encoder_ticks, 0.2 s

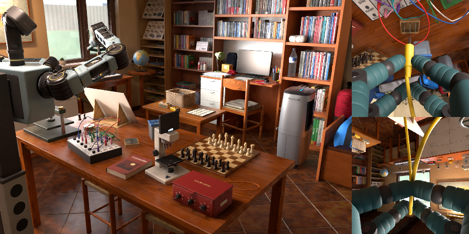R joints 113 30 -83 88 91 -51 -69, 590 30 1362, 61 62 -50, -71 70 0, 0, tips 19 -4 109, 19 7 109, -19 7 129, -19 -7 129. L joints 96 58 -92 128 -107 57 120, 480 87 1119, 48 -42 -77, 70 71 6, 4, tips 19 8 130, 19 -13 131, -19 -5 130, -19 5 130. Torso joints 777. Base. Camera -826 -1273 1538, 83 47 -30, 49 -87 0
3338,2388,1102,3051,3084,1467,1267,0,19,-4,109,19,7,109,-19,7,129,-19,-7,129,3143,2709,1005,3502,832,2695,3414,4,19,8,130,19,-13,131,-19,-5,130,-19,5,130,777,0,0,2048

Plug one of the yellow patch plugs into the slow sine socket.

3336,2385,1101,3046,3085,1468,1264,1,19,10,97,19,-14,88,-19,3,128,-19,-3,128,3142,2707,1005,3497,833,2694,3411,0,19,-6,123,19,11,119,-19,15,118,-19,-15,118,777,-30,36,1980
